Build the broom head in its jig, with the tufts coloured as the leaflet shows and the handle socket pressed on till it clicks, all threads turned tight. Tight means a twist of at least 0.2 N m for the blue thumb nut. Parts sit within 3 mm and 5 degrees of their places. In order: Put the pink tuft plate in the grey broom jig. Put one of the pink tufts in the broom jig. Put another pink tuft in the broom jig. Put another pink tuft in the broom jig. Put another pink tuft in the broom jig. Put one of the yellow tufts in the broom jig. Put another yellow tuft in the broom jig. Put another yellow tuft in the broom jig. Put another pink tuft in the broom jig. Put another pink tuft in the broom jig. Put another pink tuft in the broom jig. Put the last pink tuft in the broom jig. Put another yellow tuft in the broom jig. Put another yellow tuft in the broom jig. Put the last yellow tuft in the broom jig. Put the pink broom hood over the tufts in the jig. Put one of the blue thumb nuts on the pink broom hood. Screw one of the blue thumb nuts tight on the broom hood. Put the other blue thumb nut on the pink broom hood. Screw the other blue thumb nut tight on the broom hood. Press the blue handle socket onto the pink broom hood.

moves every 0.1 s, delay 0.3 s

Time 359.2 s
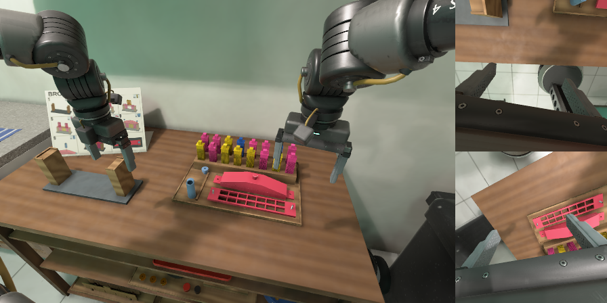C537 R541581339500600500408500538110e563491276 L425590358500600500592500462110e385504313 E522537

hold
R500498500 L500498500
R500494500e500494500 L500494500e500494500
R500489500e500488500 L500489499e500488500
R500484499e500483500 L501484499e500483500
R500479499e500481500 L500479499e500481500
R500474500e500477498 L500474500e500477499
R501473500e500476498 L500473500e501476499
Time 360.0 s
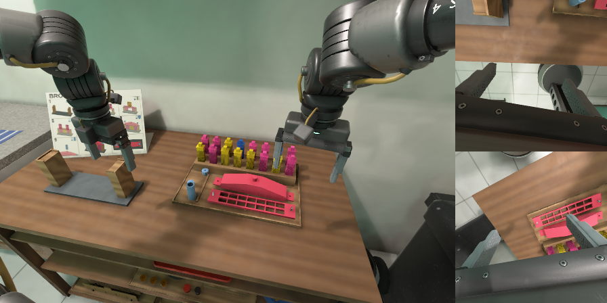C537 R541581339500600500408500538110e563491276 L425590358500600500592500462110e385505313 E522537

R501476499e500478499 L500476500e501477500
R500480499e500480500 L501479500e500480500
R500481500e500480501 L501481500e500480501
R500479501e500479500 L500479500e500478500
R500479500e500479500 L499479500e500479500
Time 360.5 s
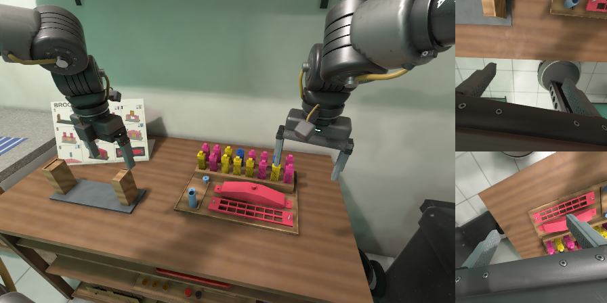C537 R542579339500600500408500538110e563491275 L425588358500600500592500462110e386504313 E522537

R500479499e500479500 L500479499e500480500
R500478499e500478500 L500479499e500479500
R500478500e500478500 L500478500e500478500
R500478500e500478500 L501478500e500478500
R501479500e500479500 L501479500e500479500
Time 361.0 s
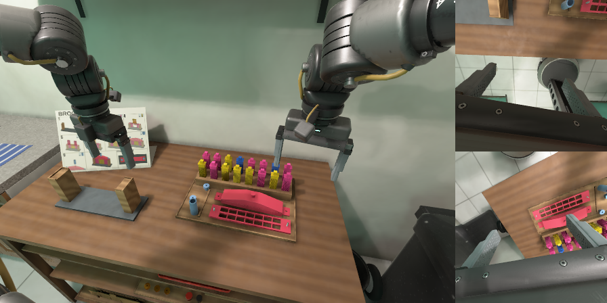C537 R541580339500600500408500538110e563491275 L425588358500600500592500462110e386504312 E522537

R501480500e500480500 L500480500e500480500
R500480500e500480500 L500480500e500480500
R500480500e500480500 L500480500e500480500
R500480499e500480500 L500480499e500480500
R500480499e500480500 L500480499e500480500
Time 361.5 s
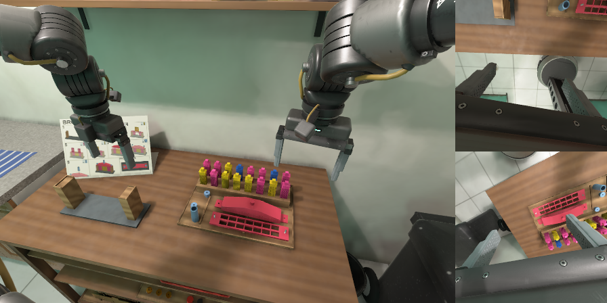C537 R542579339500600500408500538110e562491275 L425588358500600500592500462110e386504312 E522537

R500482500e500481501 L500482500e500481501
R500486500e501483503 L500486500e499483502
R500491500e501488502 L501491500e499489502
L501496500
L500499500
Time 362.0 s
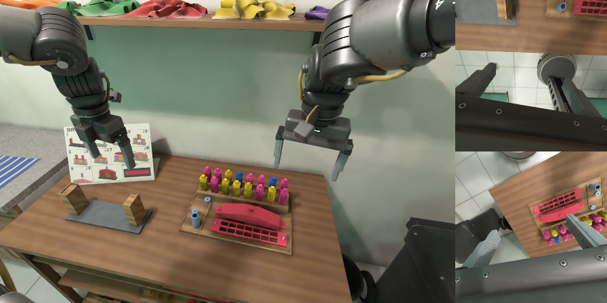C537 R541580339500600500408500538110e562491275 L425589358500600500592500462110e386504313 E522537

hold
hold
hold
B500500502
B500500507
B500500515
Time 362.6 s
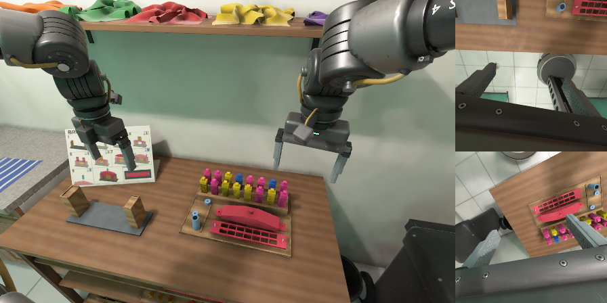C537 R541581339500600500408500538110e563491276 L425590358500600500592500462110e385504313 E522537

B500500522
L498500499 B500500529
B500500536
B500500543
R499500500 L499499499 B500500549
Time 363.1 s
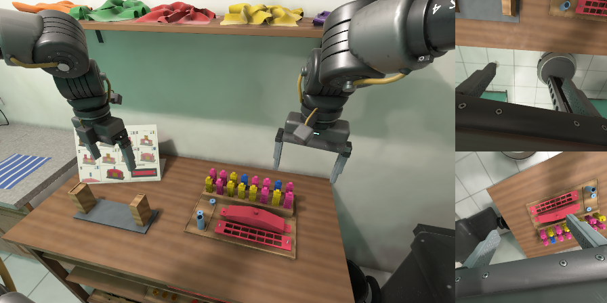C537 R541581339500600500408500538110e562491276 L425590358500600500592500462110e385504313 E522537

B500500555
L499500499 B500500560
R499499499 B500500566
B500500569
B500500574
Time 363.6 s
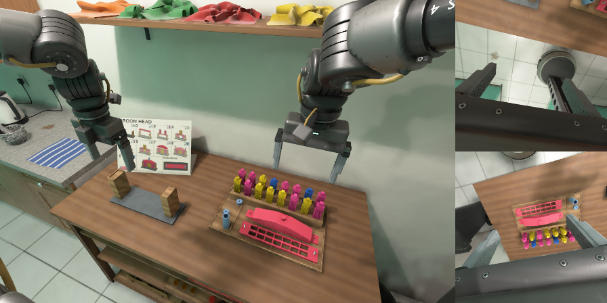C537 R541581339500600500408500538110e562491276 L425590358500600500592500462110e385504313 E522537

B500500577
B500500579
R500499500 L500499499 B500500582
B500500583
B500500585
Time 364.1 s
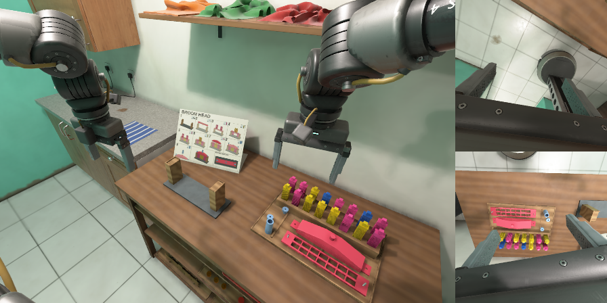C537 R541581339500600500408500538110e563491276 L425590358500600500592500462110e385504313 E522537

B500500585
R500500499 B500500585
B500500583
B500500581
B500500579
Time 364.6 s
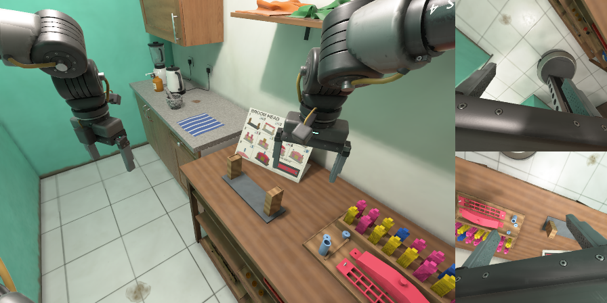C537 R541581339500600500408500538110e560491278 L425590358500600500592500462110e382504309 E522537

B500500576
B500500574
B500500569
B500500564
B500500559
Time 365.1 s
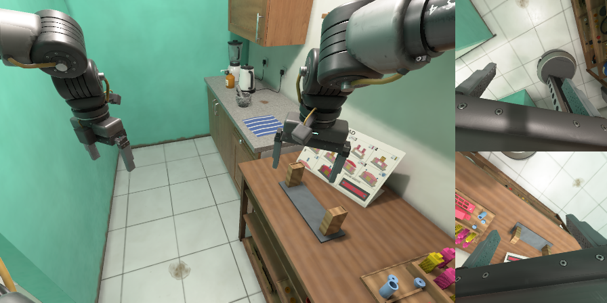C537 R541581339500600500408500538110e562491276 L425590358500600500592500462110e385504312 E522537

B500500553
R502500499 B500500548
L502500500 B500500541
B500500535
B500500528
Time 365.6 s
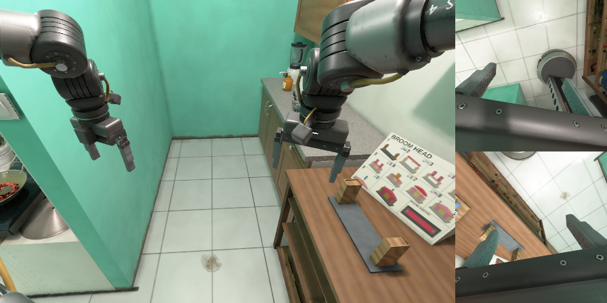C537 R541581339500600500408500538110e563491276 L425590358500600500592500462110e385504313 E522537

L501499500 B500500521
R502500499 B500500513
L502499500 B500500506
hold
hold
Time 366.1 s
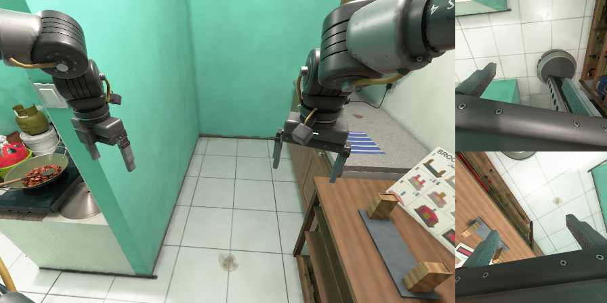C537 R541581339500600500408500538110e563491276 L425590358500600500592500462110e385504312 E522537

L501500500
hold
hold
hold
hold
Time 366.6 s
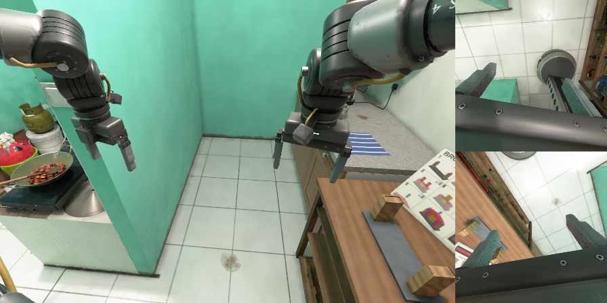C537 R541581339500600500408500538110e562491276 L425590358500600500592500462110e385504313 E522537

hold
E495501
E475506
E444514
E410523
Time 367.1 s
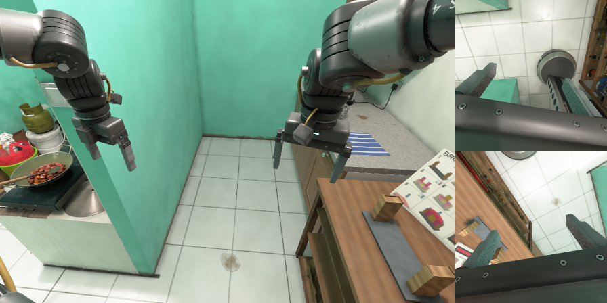C537 R541581339500600500408500538110e563491276 L425590358500600500592500462110e385504313 E522537

E383530
E369534
E370534
E385530
E414522
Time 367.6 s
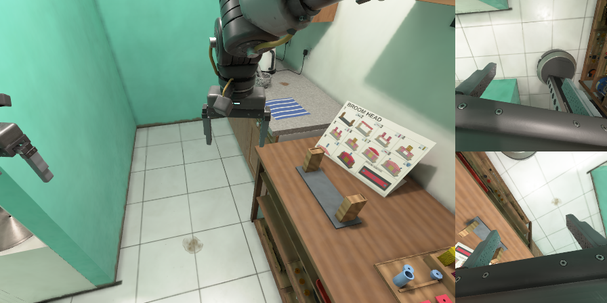C543 R486579347500600500400500492110e534488300 L374587311500600500600500508110e359501253 E496543

hold
hold
hold
hold
hold
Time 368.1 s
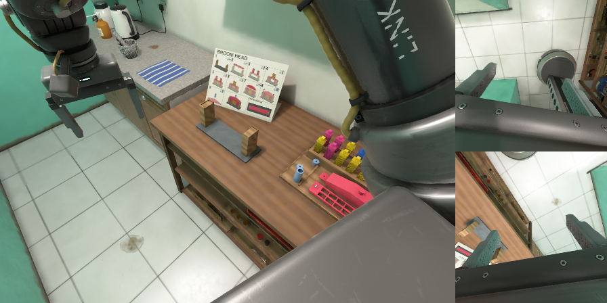C550 R438576332500600500413500451110e501486310 L351585253500600500587500549110e362499193 E471550

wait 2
B501500500
B505500501
B512500501
B521500501
B528500502
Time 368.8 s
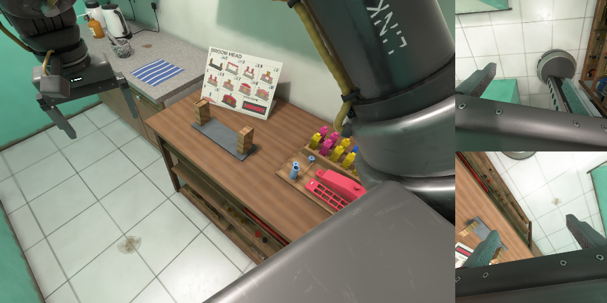C550 R436576331500600500413500450110e500486310 L351585251500600500586500550110e362499192 E470550

B535500503
B543500503
B549500503
B554500504
B558500505
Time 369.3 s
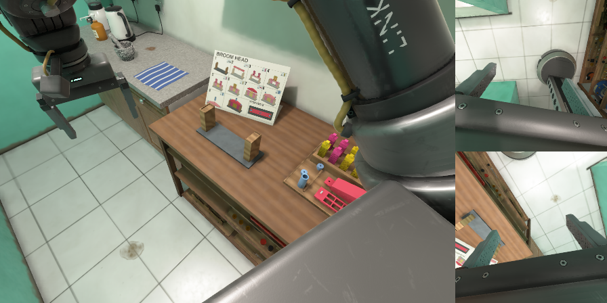C550 R436576331500600500413500450110e501486308 L351585251500600500586500550110e363499190 E470550

B563500505
B567500505
B569500505
B570501505
B571501505
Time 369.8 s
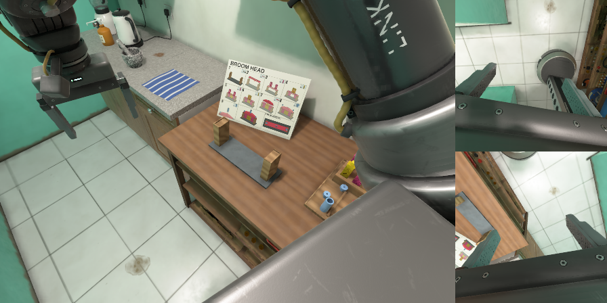C550 R436576331500600500413500450110e501486307 L351585251500600500586500550110e364499189 E470550

B571500504
B569500503
B567500505
B564500505
B559500504
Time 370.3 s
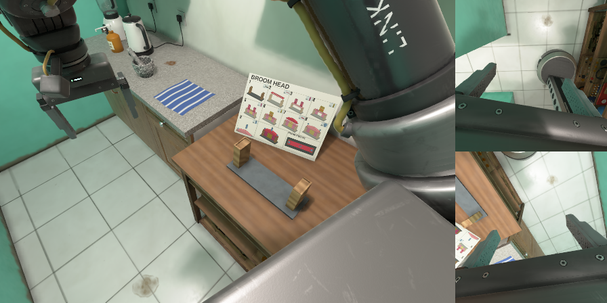C550 R436576331500600500413500450110e500486310 L351585251500600500587500550110e362499191 E470550

B555500505
B549500504
B543500503
B536500503
B530500502
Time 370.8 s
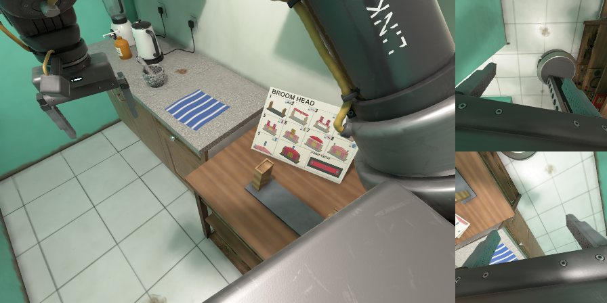C550 R436576331500600500413500450110e501486307 L351585251500600500587500550110e364499189 E470550

B521500502
B514500501
hold
B501500494
B499500484
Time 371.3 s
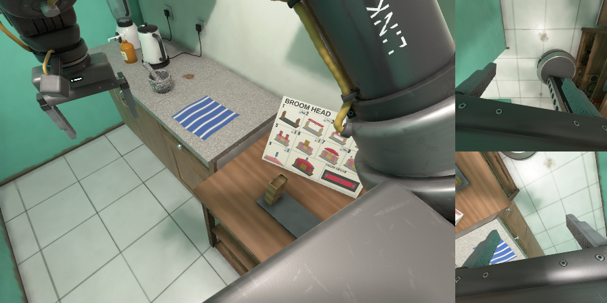C550 R437577331500600500413500450110e501485308 L351585250500600500587500550110e363499190 E470550

B500500473
L501500503 B500500462
R501501504 L501500505 B500500452
R502501504 B500500443
B500500436
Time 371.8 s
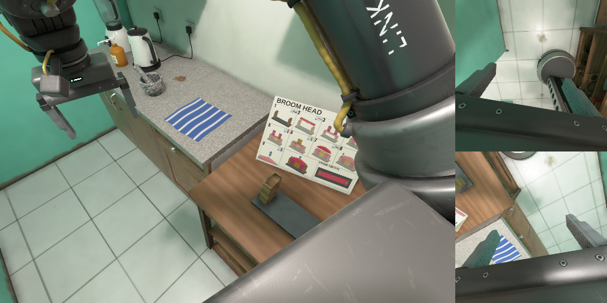C550 R436576331500600500413500450110e498486311 L351585251500600500586500550110e362499191 E470550

L502499500 B500500430
B500500426
B500500423
B499500421
B500500422
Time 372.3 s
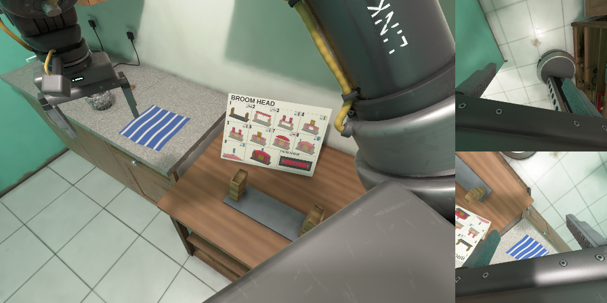C550 R437576332500600500413500450110e497485310 L351585251500600500587500550110e363499188 E470550

B500500424
B500500427
B500500433
B500500440
B500500449
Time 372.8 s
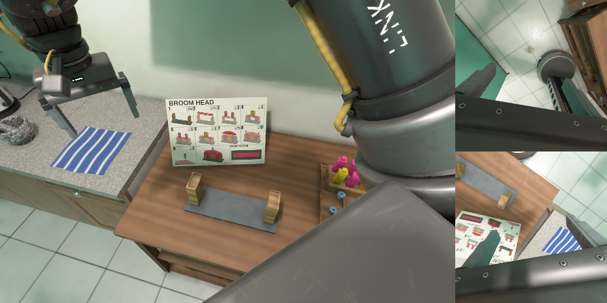C550 R437576331500600500413500450110e497485309 L351585251500600500587500550110e363499188 E470550

B500500457
L499500498 B500500468
R499500498 B500500479
L500500498 B500500490
R499499498 L500500497
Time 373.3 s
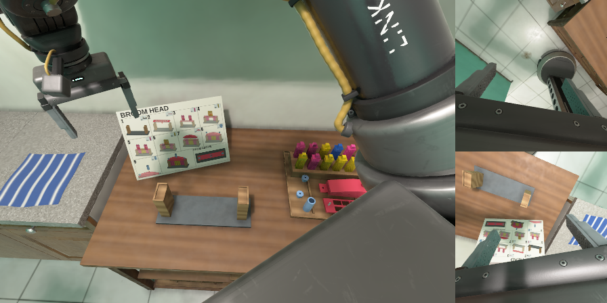C550 R437576331500600500413500450110e499485310 L351585251500600500587500550110e362499190 E470550

hold
hold
R500500500
hold
hold
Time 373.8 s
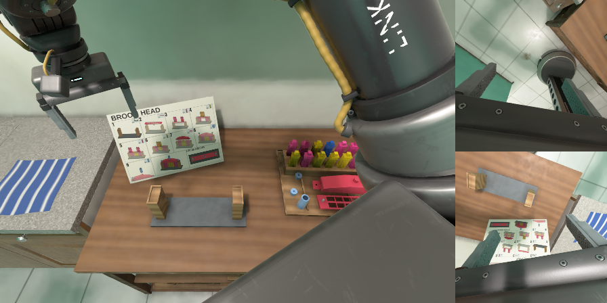C550 R437576331500600500413500450110e500485310 L351585251500600500586500550110e362499192 E470550

hold
hold
R507503500500504500460
R515507501499510500460
R529513503498518499460
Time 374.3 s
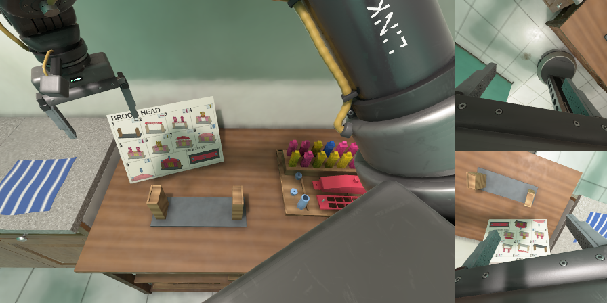C550 R436576331500600500413500450110e500486310 L351585251500600500586500550110e362499191 E470550

R541518504497525499461
R547522504497529499500
R548523504497530500500e540510541
R549523503497531500500e547519548
R549523504496531500500e547521542
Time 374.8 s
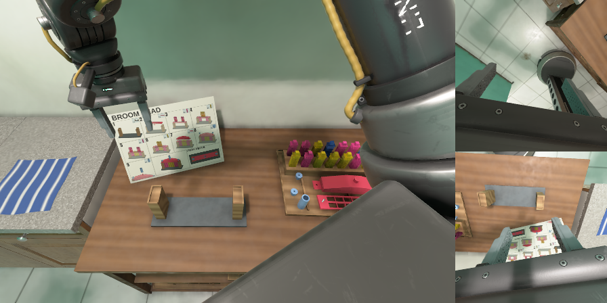C550 R450583332501600497402500478059e508485318 L351585251500600500586500550110e362499192 E470550

R548523504496531500500e548522537
R548522504497531501500e550525533
R548523504497532501500
R548523504497532501500e553527523
R548523504497531502500e556531520
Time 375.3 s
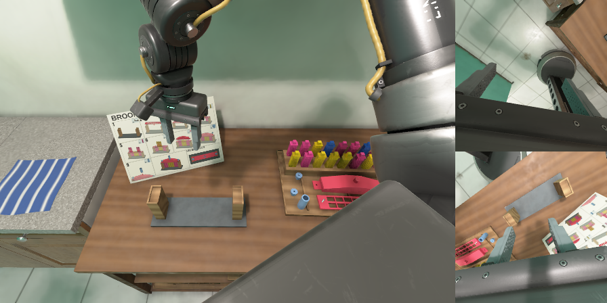C550 R476595334496600491407500536056e532494339 L351585251500600500587500550110e362499191 E470550

R548523504498531502500e559535516
R548523505498531502500e560537510
R547523505498531502500e560534503
R548524505499531503500e562538497
R549523505499531503500e562538490
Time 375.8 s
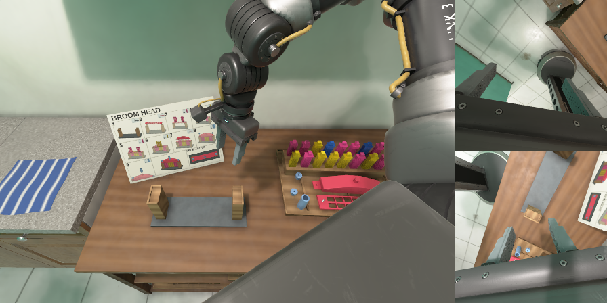C550 R502608337487599491443500582056e562510352 L351585251500600500586500550110e362499191 E470550

R548523506499531503500e561539484
R548523506500532503500e560540477
R548523506501531502500
R548523506501531503500
R548523506501531503500
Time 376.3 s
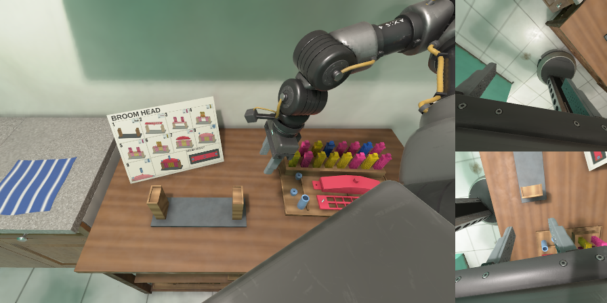C550 R528621340478598499498501600056e596531349 L351585251500600500587500550110e362499191 E470550

R549523506501531502500
R549523507502531502500
R549523507503531502500
R550523507503532502500e529518450
R550522507503531502500e523512452
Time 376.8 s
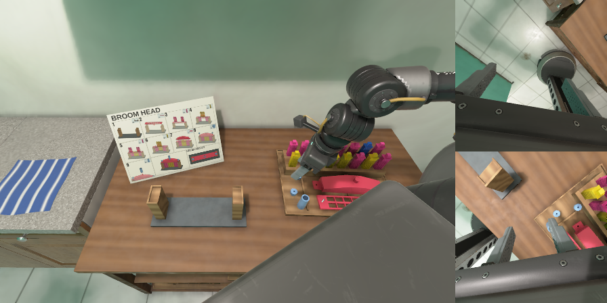C550 R554633344477596514554501584056e626549328 L351585251500600500587500550110e362499191 E470550

R550522507503531501500e519510457
R550523506503532501500e514510461
R548521506503532501500e510508468
R544519505504530500500e507505476
R537515504503525500500e504504483
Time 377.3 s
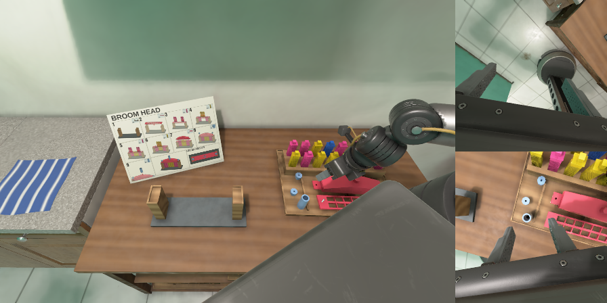C550 R581646348487594530592500540056e641559302 L351585251500600500586500550110e362499192 E470550

R531513503502518500500e503504486
R535515504501510500500e504508479
R542517505e504509474
R547518504e503507476
R548519504e502507481
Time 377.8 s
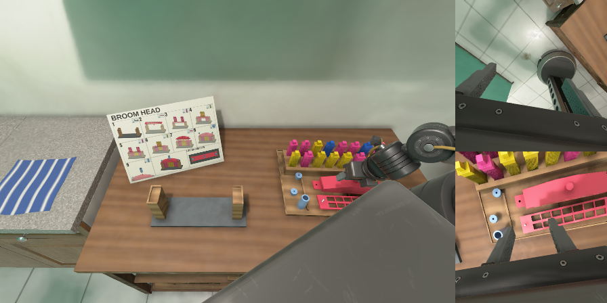C550 R602655350501593537600500495056e645562289 L351585251500600500586500550110e362499191 E470550

R539520503
R528520503
R515516502
R506512501
R501506500
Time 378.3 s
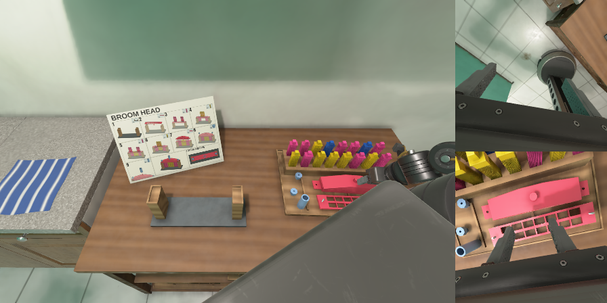C550 R626667352501593537600501494056e646566279 L351585251500600500586500550110e362499192 E470550

hold
hold
hold
R500501500
R500505500e500507499 L500505500e500505500
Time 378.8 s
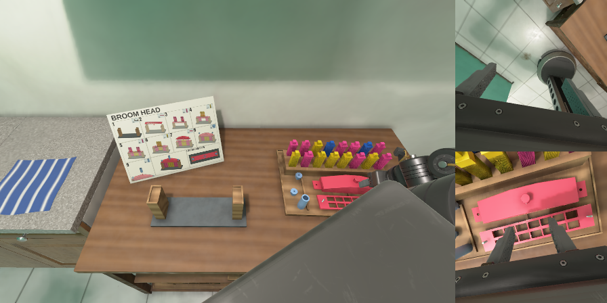C550 R628670352502593537600500494056e646567280 L351585251500600500586500550110e362499191 E470550

R500513500e500515498 L500513500e500513500
R500520500e500521499 L500521500e500520500
R500523500e500522501 L500524500e499523500
R500522500e500521501 L500522500e500522500
R500517500e500519499 L500517500e501518499
R500508500 L500508500e501510500
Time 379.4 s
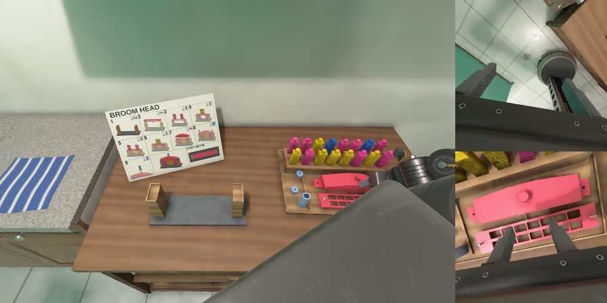C550 R628670352502593537600500494056e646568280 L351586251500600500587500550110e362499192 E470550

hold
hold
hold
hold
R499505500500500499500
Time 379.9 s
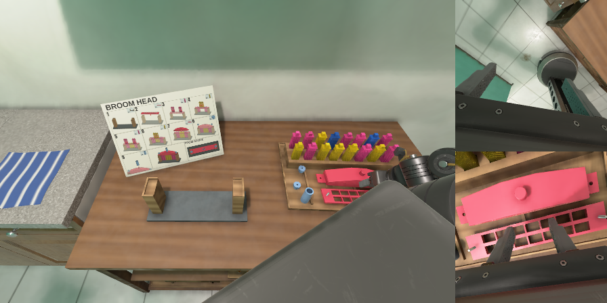C550 R628670352502593537600500494056e646568279 L351585251500600500586500550110e362499191 E470550

R499509500
R500509500
R500507500501500500500
hold
hold
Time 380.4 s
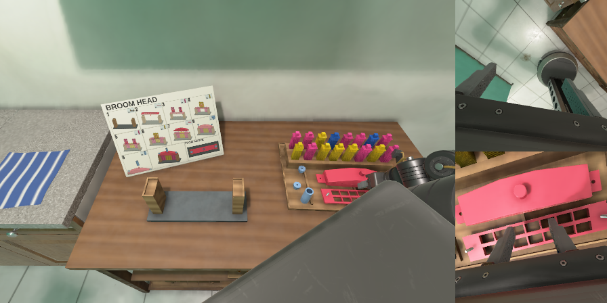C550 R628672352503593537600499494056e645569281 L351585251500600500587500550110e362499191 E470550

hold
hold
R500507500500498502500e496526482
R499515500500497504500e492542476
R498518499500497504500e489542480
R499517499500498502500e488535486
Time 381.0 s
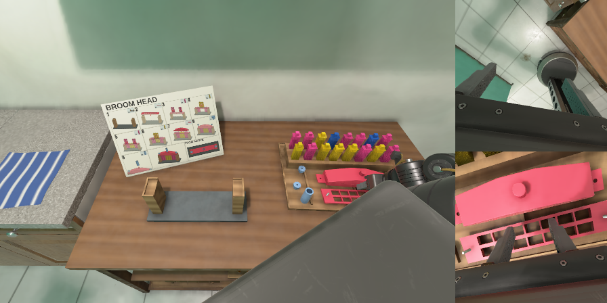C550 R628673352503593538600500494056e645570281 L351585251500600500586500550110e362499191 E470550

R500515500e489529490
R500511500e491521494
R499506500e495512497 L499500500
Re498504499
hold
